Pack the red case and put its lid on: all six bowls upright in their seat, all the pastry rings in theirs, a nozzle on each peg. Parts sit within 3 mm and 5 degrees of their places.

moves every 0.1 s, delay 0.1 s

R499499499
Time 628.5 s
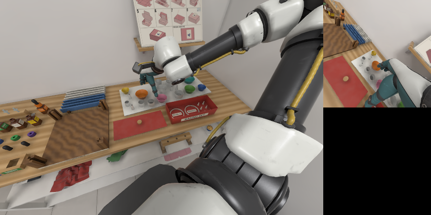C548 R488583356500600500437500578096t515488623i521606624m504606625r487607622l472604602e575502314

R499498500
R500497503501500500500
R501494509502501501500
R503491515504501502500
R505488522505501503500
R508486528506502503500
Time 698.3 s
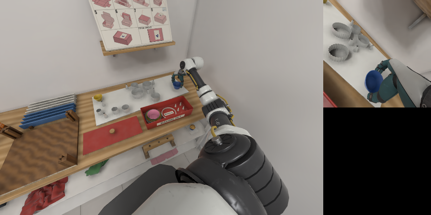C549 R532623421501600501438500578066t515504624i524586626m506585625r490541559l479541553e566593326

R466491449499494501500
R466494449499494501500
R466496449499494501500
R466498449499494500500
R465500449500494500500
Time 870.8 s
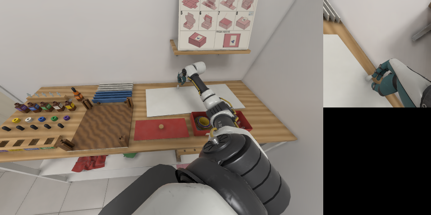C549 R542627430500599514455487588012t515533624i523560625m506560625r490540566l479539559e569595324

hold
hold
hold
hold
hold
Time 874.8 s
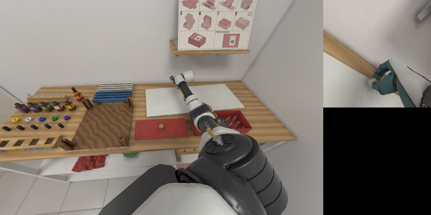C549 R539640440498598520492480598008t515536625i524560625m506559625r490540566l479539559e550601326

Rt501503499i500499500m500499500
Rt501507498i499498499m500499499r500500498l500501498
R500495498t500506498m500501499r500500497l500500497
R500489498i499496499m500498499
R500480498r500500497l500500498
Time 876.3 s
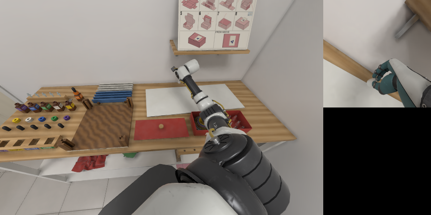C549 R540620433499598520492480598006t515537624i524559625m506557625r490542561l478540555e563599324

hold
hold
hold
B500500499
R500498498 B499504493
B498511481
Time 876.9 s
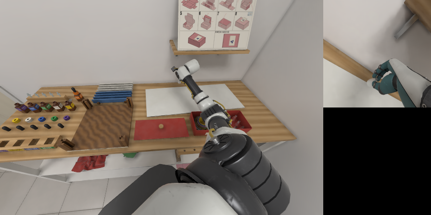C549 R540620433498598520492480598006t515537624i524559625m506557625r490542561l478540555e563599324

B496519467
B495526455
B494532444
B494536435
B494540429
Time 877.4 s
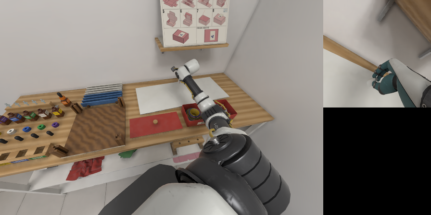C549 R539620432498598520492480598006t515537624i524559625m506557625r490542561l478540555e562599326

B494542427
B493542427
B493540428
B494538432
B495533440
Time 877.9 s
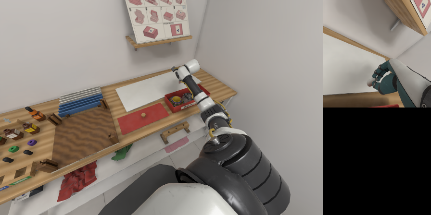C548 R540620433498598520492480598006t515537624i524559625m506557625r490542561l478540555e562599328

B495528450
B496521462
B497514475
B499507488
hold
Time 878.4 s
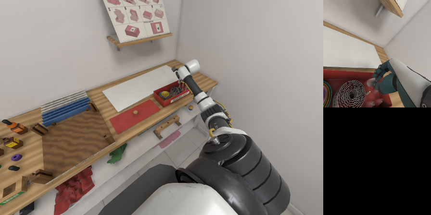C548 R540620433498598520492480598006t515537624i524559625m506557625r490542561l478540555e564599326

R499499500
hold
hold
hold
hold
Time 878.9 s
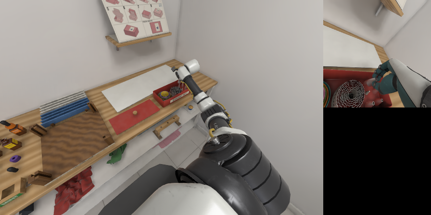C549 R540620433498598520492480598006t515537624i524559625m506557625r490542561l478540555e563599324

hold
hold
R506498501499499500500
R511498502498499500500
R515502503497498500500
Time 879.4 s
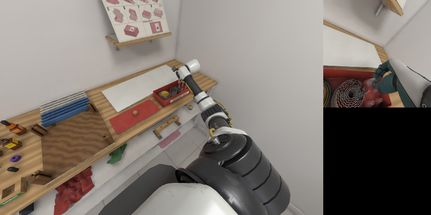C549 R541620433498598519491481598006t515537624i524559625m506557625r490542561l478540555e564598324

R515508504497498500500
R514514503
R511518502498499500500
R507518500
R503515500t501504499i499496499m500497499l500500499
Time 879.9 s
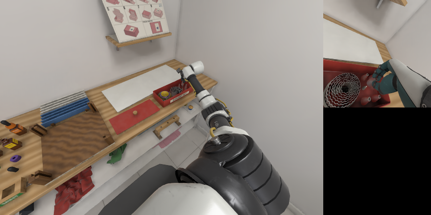C549 R548627435498599514489485598006t515537624i524559625m506557625r490542561l478540555e564596325

R501511499
R500508498
R500504498
hold
hold
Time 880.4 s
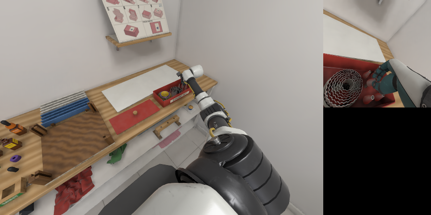C549 R548633436498599514489485598005t515537624i524558625m506556625r490542560l478540554e562598325

hold
R501500498
R502504498
R502512498
R500518498
R499515498
R500508498500500500500
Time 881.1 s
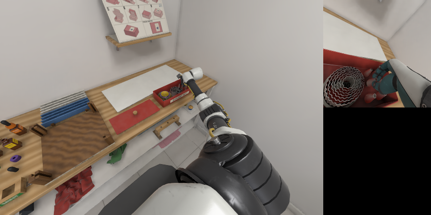C549 R549638436498599514489485598005t515537624i524558625m506556625r490542560l478540554e561599325

hold
hold
hold
Rt500504499i499498499m500499499
Rt500501500i500499500
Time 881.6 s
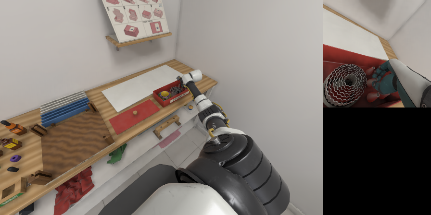C549 R549640436498599514489486598005t515537624i524558625m506556625r490542560l478540554e561600324

Rt500499500i500501500m500501500
Rt500497500i500503500m500503500
R500496498t500497500i500503500
R500494498m500503500
R500490498i500501500m500502500r500500502l500500502
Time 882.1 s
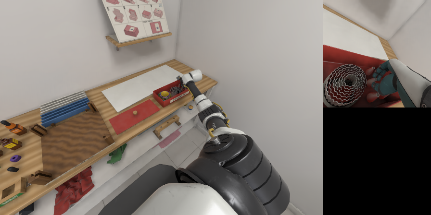C549 R549640436498599514489486598011t515534625i524561625m506559625r490542560l478540554e561600324

R499486498i500499500
R499482499i500499500
R500481499r499500502l500500502
R500486498
Rr500500502
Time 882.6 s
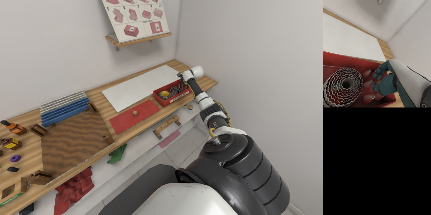C549 R549633436498599514489485598013t515533625i524561626m506561625r490542563l478540557e562598325

R500498498l501500502
Rr500499501
Rr500499501
R497496497t500489500i500511500m500512501r500499501l500499501
R494493494500499500500t500485500i500515500m500515501r500499501
R487490488499497500500
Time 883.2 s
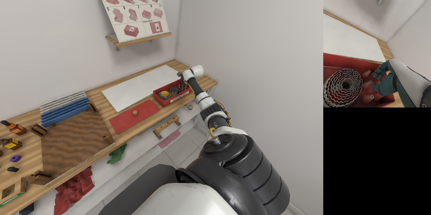C549 R549633435498599514489486598017t515531625i524563626m506563625r490541565l479540559e563598325

R480490483499495500500i500506500
R472491477499493500500
R464492471499491500500
R458493466498490500500
R455495464497489499500
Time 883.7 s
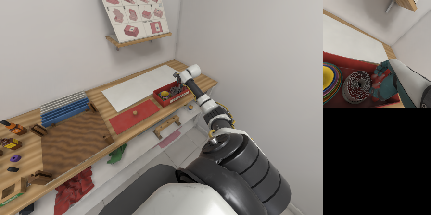C549 R538629427497599513479487597042t515518625i524575626m506575626r490540566l478539560e567600321

R453496463497489499500
R453497463498488499500
R452497463498488500500
R453498464498489500500
R453498464498489499500
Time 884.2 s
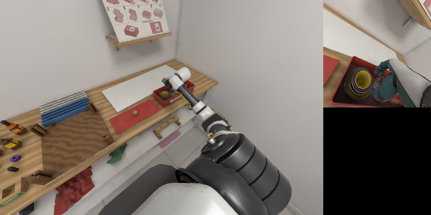C549 R515628409496600508461491591042t515518625i524575626m506575626r490540566l478539560e564607316

R452498463497489499500
R453498464497489499500
R452499464498489499500
R453500463498488499500
R453501463498488499500
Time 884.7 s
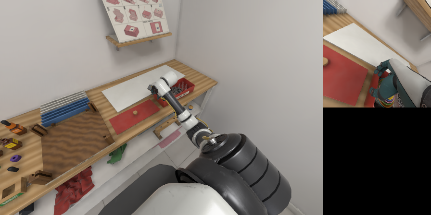C548 R491628391497600504444495583042t515518625i524575626m506575626r490540566l478539560e546619310

R455502464498489498500
R456504466499490498500
R461504469499491499500
R467506474499492499500
R475506480499494499500
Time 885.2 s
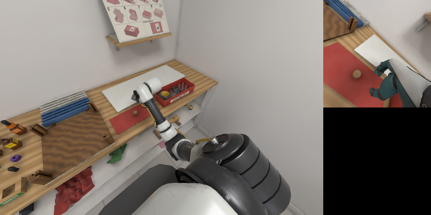C548 R469630373499600501430498571042t515518625i524575626m506576626r490540566l478539560e521625299

R481506485499495499500
R486507488
R490509491500498500500
R494509494
R498504497
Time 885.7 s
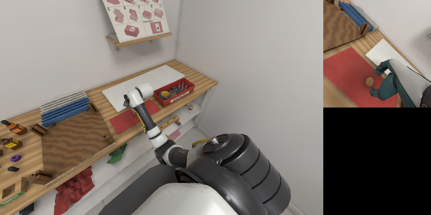C548 R460635366500600500424500565042t515518625i524575626m506576626r490540566l478539560e511626292

hold
hold
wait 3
R500499500
hold
hold
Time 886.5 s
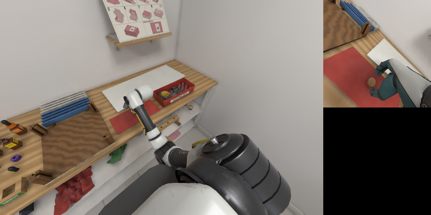C548 R460636366500600500424500565042t515518625i524575626m506576626r490540566l478539560e511627291

hold
R500503500
R501508502
R501513501
R501515500
R500512499
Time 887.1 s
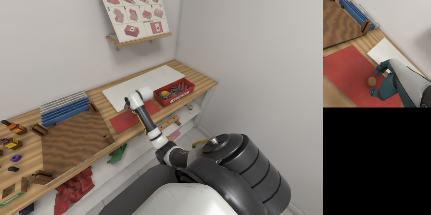C548 R460640367500600500424500565042t515518625i524575626m506576626r490540566l478539560e512627291

R500506499
R500501499
hold
hold
hold
